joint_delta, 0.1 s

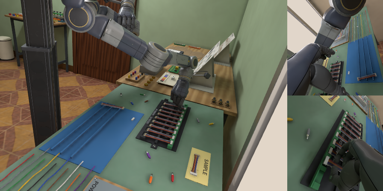R joints 4 68 -82 36 53 -110 153, 547 -183 16, -1 -1 -100, -51 -86 2, 2, tips 17 35 106, 19 59 108, 6 45 63, -10 43 56, -22 42 51. L joints 19 73 -54 125 91 -77 4, 241 -69 318, -4 -25 -97, 13 96 -26, 96, tips 15 12 123, 21 -106 124, 4 -106 125, -13 -107 122, -28 -104 102. Torso joints 583. Base. Camera 154 -1002 490, 21 87 -44, 98 -18 12

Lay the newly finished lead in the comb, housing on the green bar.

R498496500497498504501498t499509495i501490494m500500500r500500500l501499500 B500500500
